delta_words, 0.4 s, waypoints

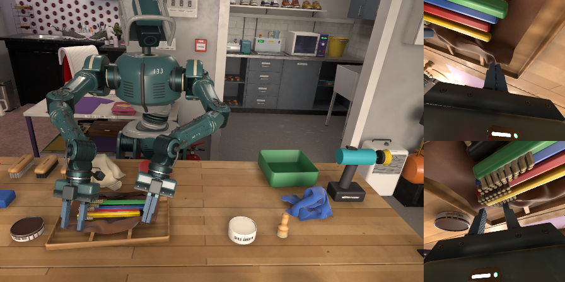R -359 581 639, -7 90 -43, 99 1 -15, 37. L -153 554 649, -22 86 -46, 97 26 3, 1. Base. Camera 604, 2 43 90, 100 -6 0

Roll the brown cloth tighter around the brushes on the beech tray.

R down 4 L right 0 close 1 B500500500
